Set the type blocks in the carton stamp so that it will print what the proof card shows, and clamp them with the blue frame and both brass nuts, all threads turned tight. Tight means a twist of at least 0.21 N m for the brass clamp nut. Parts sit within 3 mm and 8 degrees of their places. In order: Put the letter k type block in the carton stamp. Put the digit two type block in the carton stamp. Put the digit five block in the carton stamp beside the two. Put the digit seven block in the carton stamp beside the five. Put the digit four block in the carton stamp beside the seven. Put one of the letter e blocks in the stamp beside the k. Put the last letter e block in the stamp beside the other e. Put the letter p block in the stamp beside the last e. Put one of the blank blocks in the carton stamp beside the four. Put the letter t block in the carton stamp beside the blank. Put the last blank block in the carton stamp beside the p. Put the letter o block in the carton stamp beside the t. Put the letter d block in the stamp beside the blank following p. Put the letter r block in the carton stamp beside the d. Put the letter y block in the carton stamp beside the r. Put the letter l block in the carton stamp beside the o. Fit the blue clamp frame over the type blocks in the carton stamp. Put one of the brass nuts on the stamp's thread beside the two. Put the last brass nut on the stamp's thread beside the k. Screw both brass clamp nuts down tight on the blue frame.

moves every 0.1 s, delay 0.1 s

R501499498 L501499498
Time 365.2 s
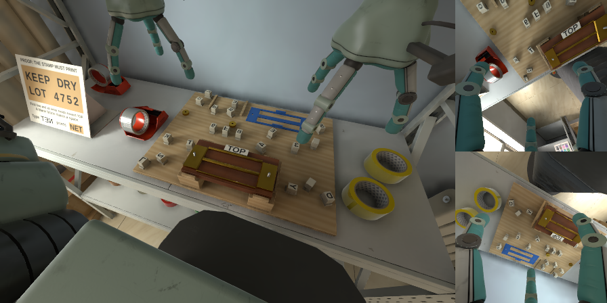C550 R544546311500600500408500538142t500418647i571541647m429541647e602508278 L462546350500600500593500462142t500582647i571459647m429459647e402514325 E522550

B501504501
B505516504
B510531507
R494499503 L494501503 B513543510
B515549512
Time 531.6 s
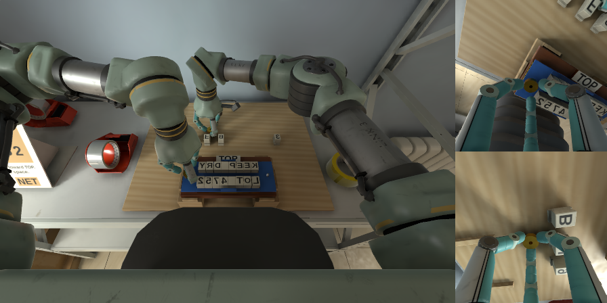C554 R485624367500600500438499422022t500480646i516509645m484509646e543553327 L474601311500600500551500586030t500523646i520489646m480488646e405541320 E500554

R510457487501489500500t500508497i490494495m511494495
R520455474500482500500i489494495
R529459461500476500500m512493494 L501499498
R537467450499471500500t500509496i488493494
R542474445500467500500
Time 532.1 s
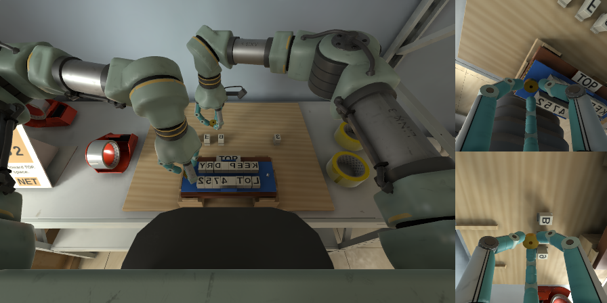C554 R490609361500600500453500412022t500480646i516509646m484509646e553542328 L474601311500600500551500586030t500523646i520489646m480488646e405541320 E500554

R544480442500465500500i489494494
R544482441499463500500i489494495
R544483441499463500500e550487487
R543482441499463499500
R543483441499465499500t500508497i490494495m511494495
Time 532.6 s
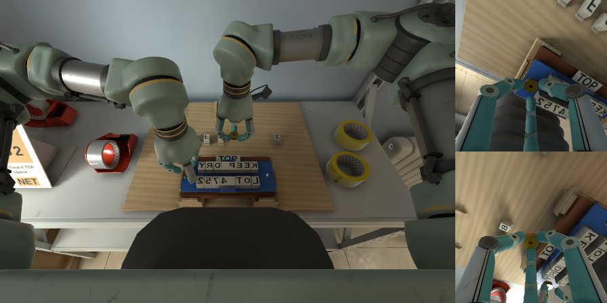C554 R507600338499600501500501400022t500480646i516509646m484509646e576533324 L474601311500600500551500586030t500523646i520489646m480488646e405541320 E500554

R543485442499468499500
R540495447499473500500
R534505454499479500500m510494495
R523515468499486500500t500507497i490495495m510495495
R513519481499492499500i491495496m509495496
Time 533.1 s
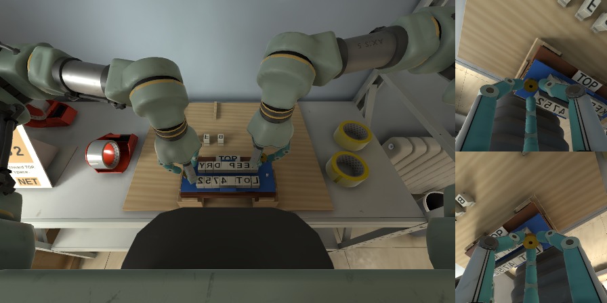C554 R523597315499600500543501410022t500480646i517509646m484509646e593529317 L474601311500600500551500586030t500523646i520489646m480488646e405541320 E500554

R505515492i491496496
hold
Rt500506497i492496496
hold
R500499498
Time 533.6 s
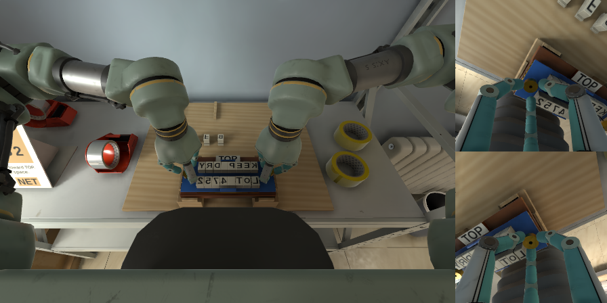C554 R527602311500600500549499413022t500480646i516509646m484509646e595532316 L474601311500600500551500586030t500523646i520489646m480488646e405541320 E500554

Rt500507497i491495495m510495495
Rt500509497i489494495m512493494
Rt500509496i488493494m513493493
R499499499t500510496
Rt500509496
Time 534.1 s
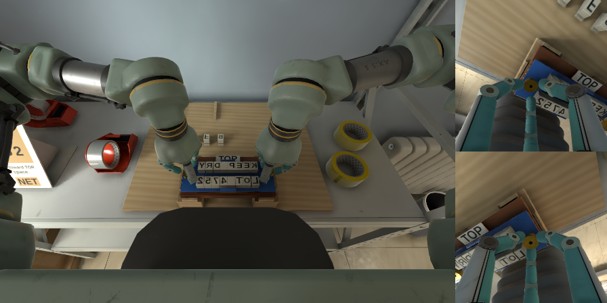C554 R527602311500600499549499413022t500480646i516509645m484509646e595532316 L474601311500600500551500586030t500523646i520489646m480488646e405541320 E500554

R499499499m512493494
Rm511493494
Rt500508497i489494495
hold
hold
